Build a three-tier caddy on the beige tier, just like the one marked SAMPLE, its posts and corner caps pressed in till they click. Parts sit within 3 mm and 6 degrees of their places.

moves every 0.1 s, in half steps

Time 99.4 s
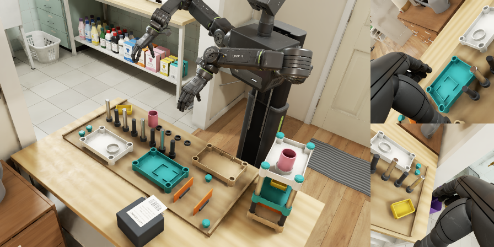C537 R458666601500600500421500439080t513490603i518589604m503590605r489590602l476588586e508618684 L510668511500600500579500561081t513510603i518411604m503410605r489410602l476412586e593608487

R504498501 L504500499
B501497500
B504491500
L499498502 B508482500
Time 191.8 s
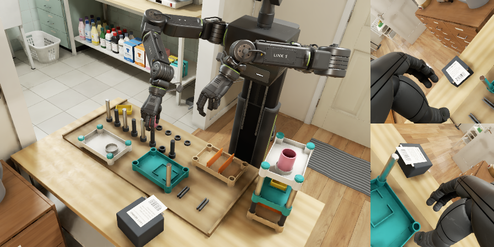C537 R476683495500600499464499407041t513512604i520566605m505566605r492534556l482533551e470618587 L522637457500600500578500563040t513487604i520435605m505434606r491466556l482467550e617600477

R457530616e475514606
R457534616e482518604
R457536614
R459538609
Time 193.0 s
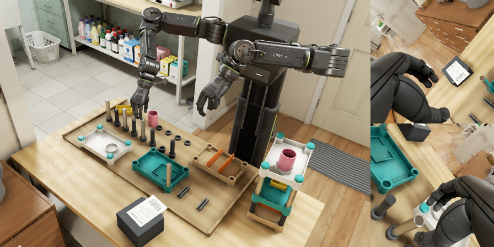C537 R462696529500600500464500407041t513512604i520566605m505566605r492534556l482533551e467628623 L522637458500600500578500563040t513487604i520435605m505434606r491466556l482467550e616601478

R504500499t500503500i500497500m500497500
R504514499t500505500i500495500m500495500
R504528499t500505500i500495500
R504542499t500505500i500495500m501495500
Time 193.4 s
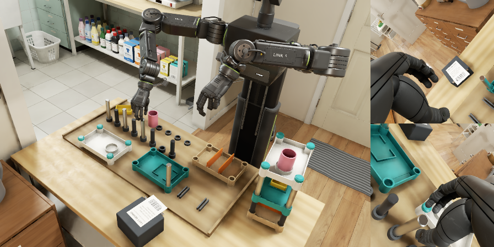C537 R462699529500600500464500407032t513517605i520561605m505562605r492534556l482533551e467628622 L522637458500600500578500563040t513487604i520435605m505434606r491466556l482467550e616601478

R503548499502500501500t500504500i500495500m501495500
R503542499t500504500i500495500m500495500
R502530501t500504500i500495500m500495500
R502516501t500504500i500495500m500495500
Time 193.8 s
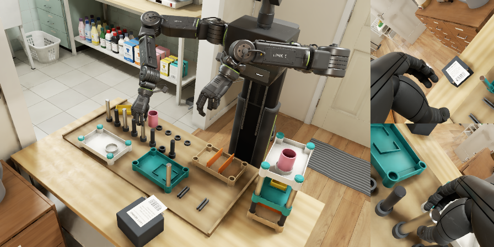C537 R462707529500600501464500407021t513521605i520555605m505555605r492534556l482533551e466631619 L522637458500600500578500563040t513487604i520435605m505434606r491466556l482467550e616601478

Rt500505500i500495500m500495500
R504500501t500505500i500495500m500495500
Rt500505500i500495500m500495500
Rt499500500i500494500m500499500
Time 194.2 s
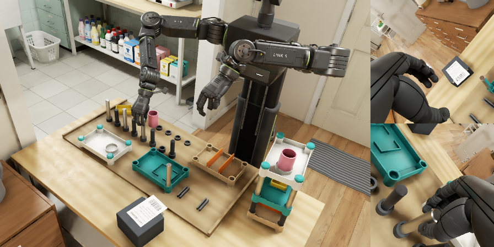C537 R462707529500600500464500407014t513524605i520550606m506551606r492534556l482533551e466631619 L522637458500600500578500563040t513487604i520435605m505434606r491466556l482467550e616600478

Rt500505499i499498499m500498499r500500499l500500499
Rt501510497i499497498m500496498r500500498l500500498
Rt501511497i499498498r500500497l501500498
Rl501500498
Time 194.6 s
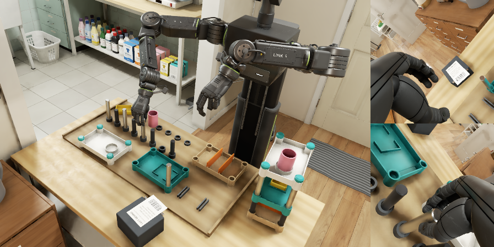C537 R462707529500600501464500407012t513526605i520551605m506551606r492534553l482533548e466631619 L522637458500600500578500563040t513487604i520435605m505434606r491466556l482467550e616601478

R504498499i499496499r500500498l501500498
Rr500500498
Rm499495498r500500498l500500498
Rr500500498l500500498
Rr500500498
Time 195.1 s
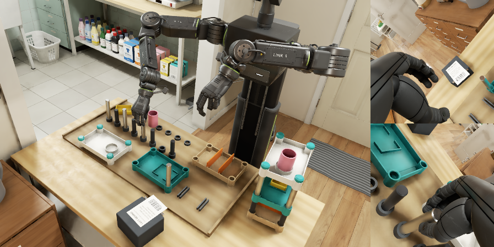C537 R463707529500600500464500407012t513526604i520550605m505551606r492534551l482533546e466631619 L522637458500600500578500563040t513487604i520435605m505434606r491466556l482467550e616600478

Rr500500498l500501498
Rt501510497r500500498
R502484501i499495498r500501498
R502462501l500501499
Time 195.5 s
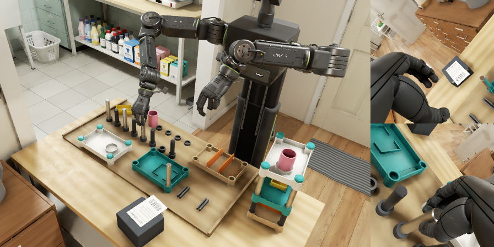C537 R462706529500600500464500407012t513526604i520550605m505551605r492534548l482534544e466631619 L522637458500600500578500563040t513487604i520435605m505434606r491466556l482467550e616600478

R506430496m500495497
R511402491r499501499l500501499e503464509
R525386477e502458494
R539386460500500500500t501511497e500454475
